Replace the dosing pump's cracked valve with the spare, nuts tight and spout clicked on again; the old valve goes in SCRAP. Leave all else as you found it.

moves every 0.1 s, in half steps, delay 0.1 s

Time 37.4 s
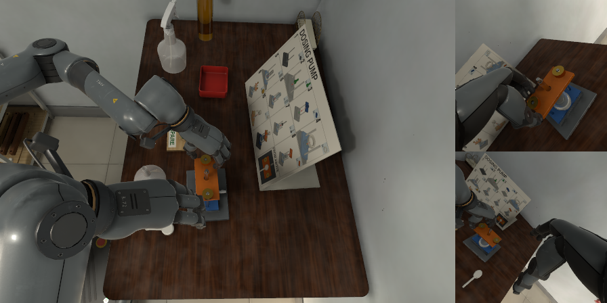C563 R478616283500600501596500527096t517487622i529606623m506607625r482607621e450599192 L494670330500600500405500531037t517481624i526427625m506428625r485427621e397643386

Lt500488500i499513500m500513500r501513500
Lt500490500i499506500m500506500r501506500
Lt500499499i500503499m500501499r501506500
L498500501t501492497i500506497m500501498
Lt502487496i499509497m500503498r500503500
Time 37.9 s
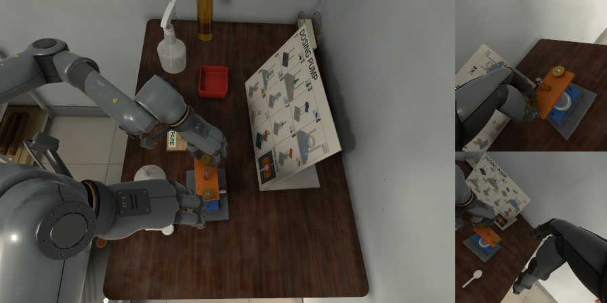C563 R478616283500600501596500527096t517487622i529606623m506607625r482607621e450599192 L494670330500600500405500531022t516474624i525435625m506436625r486440621e397643386

hold
Lt502487497i499510498m500504499r500502500
hold
Li499511497m500505499
Lt502487496
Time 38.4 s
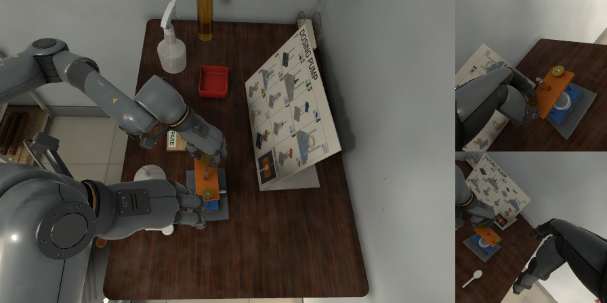C563 R478616283500600501596500527096t517487622i529606623m506607625r482607621e450599192 L494670330500600500405500531020t516472623i525435625m506436625r487443621e396643386

R498500501 Lt502486496m500505498
L500500500500488500500
L500500500500456500500i499511496
L498500501502428499500t502485496i499512496
L499500498502416499500t502483495m500505498
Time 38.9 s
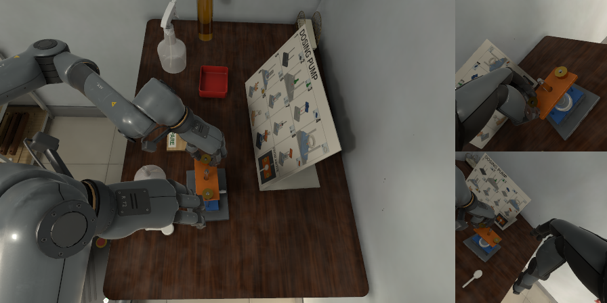C563 R478616284500600501596500527096t517487622i529606623m506607625r482607621e450599192 L494670330500600500400500502020t517472623i525435625m506437625r487443621e398645384

L499494498502428499500i499513496e534498475
L499478498500462500500
L500464500
L498460505500504500500
L498468517500508500500
